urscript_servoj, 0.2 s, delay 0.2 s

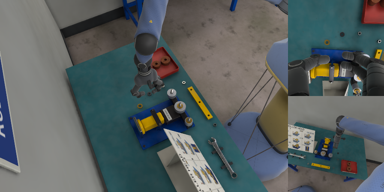R joints 114 40 -125 107 -67 12 -30, 750 -264 145, -1 0 -100, -100 -7 1, 31, tips 0 -28 158, 15 25 159, -15 25 159. Torso joints 750. Base. Camera 909 352 1182, -11 -50 -86, -93 35 -8
servoj([1.9892, 0.6953, -2.1741, 1.8623, -1.1718, 0.2156, -0.5233])
rq_move(204)
set_thumb([0.000, -0.028, 0.158])
set_index([0.015, 0.025, 0.159])
set_middle([-0.015, 0.025, 0.159])
set_torso([0.750])
set_base([0.000, 0.000, 0.0000])

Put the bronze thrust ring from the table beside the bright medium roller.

servoj([1.8875, 0.6525, -2.1954, 1.7268, -1.1091, 0.1758, -0.5969])
rq_move(201)
set_thumb([0.000, -0.028, 0.159])
set_index([0.015, 0.027, 0.160])
set_middle([-0.015, 0.027, 0.160])
set_base([0.000, 0.000, 0.0002])
